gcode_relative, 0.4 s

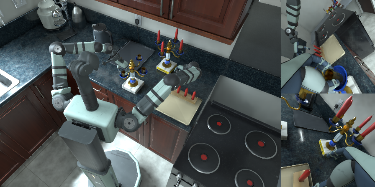R 582 -361 188, -11 23 -97, 90 44 0, 74, tips 12 -4 104, 20 83 105, 5 83 105, -8 34 55. L 439 -11 241, 0 0 -100, 0 100 0, 20, tips 14 -23 104, 20 -56 105, 4 -55 105, -8 -36 47. Base. Camera -417 -447 1212, 58 21 -78, 33 -94 -1

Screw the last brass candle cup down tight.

T1 G91 G1 X0.0 Y0.0 Z0.0 A0.0 B0.0 C0.0 S74.4
T2 G91 G1 X0.1 Y0.3 Z-0.1 A-0.2 B0.0 C-3.9 S5.1
